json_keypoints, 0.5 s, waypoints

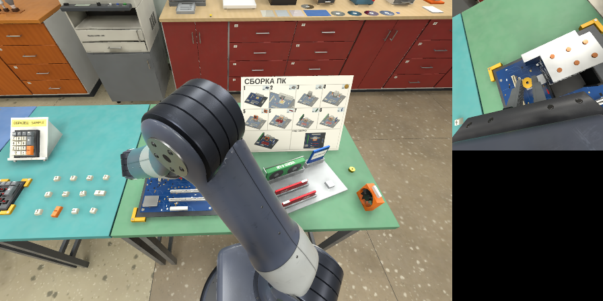R 438 365 80, 58 -7 -81, -11 -99 0, 19. Base. Head 0 52. Camera 16 155 688, 62 0 -79, 0 -100 0
{"arm": {"points": [367.4, 373.3, 176.9, 439.8, 384.5, 79.9, 435.3, 345.4, 80.0]}, "base": [0.0, 0.0, 0.000], "head": [-0.002, 0.907]}

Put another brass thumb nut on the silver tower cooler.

{"arm": {"points": [368.5, 373.2, 170.8, 439.8, 375.1, 73.8, 437.5, 355.0, 73.8]}, "base": [0.1, 0.2, 0.000]}
